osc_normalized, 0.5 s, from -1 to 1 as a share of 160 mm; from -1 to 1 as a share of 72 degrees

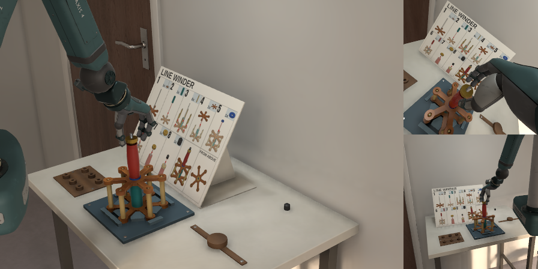R 411 316 973, -8 18 -98, 91 41 0, 42, tips 14 18 124, 24 75 125, 6 74 125. Camera 184 -971 1538, 28 87 -40, 95 -31 -3

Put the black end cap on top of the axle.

[-0.004, -0.009, 0.146, 0.000, 0.000, 0.000, 0.12, 0.004, 0.009, 0.000, -0.003, -0.006, 0.000, 0.000, 0.000, 0.000]
